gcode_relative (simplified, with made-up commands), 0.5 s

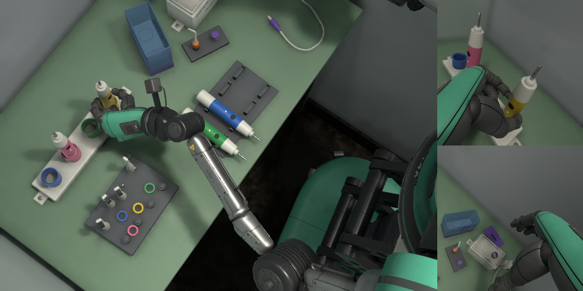R 575 -224 354, 0 0 -100, 100 0 0, 96, tips 15 -12 123, 21 106 124, 4 106 125, -13 107 122, -28 104 102. L 722 53 98, 66 -48 -58, -58 -82 2, 16, tips 15 -25 124, 15 -67 125, 7 -45 62, -10 -43 56, -22 -42 51. Base. Camera 344 348 1309, 9 -24 -97, -91 -42 2

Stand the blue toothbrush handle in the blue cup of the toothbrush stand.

T2 G91 G1 X-42.1 Y7.3 Z38.9 A9.2 B-2.2 C-10.3 S21.9
T2 M100 (thumb) -0.2 2.7 0.0
T2 M100 (index) 0.1 -5.4 0.1
T2 M100 (middle) -1.0 0.2 7.7
T2 M100 (ring) 0.2 2.2 8.1
T2 M100 (little) 0.1 1.0 6.4
